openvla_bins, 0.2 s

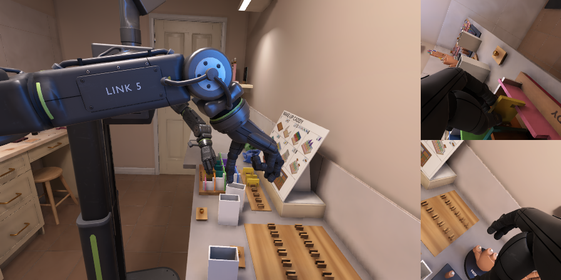R 74 68 379, -4 95 30, 97 -3 22, 65, tips 13 1 105, 20 78 106, 5 78 105, -8 34 56, -18 33 50. L -2 145 926, 29 94 20, 2 -21 98, 0, tips 12 -33 104, 20 -44 105, 4 -45 105, -9 -36 47, -18 -35 43. Base. Camera 497, 4 -95 -30

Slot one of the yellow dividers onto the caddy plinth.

128 128 128 128 128 128 206 128 128 128 128 128 128 128 128 128 128 128 128 128 128 128 128 132 129 128 128 128 0 128 128 128 128 128 128 128 128 128 128 128 128 128 128 128 128 128 128
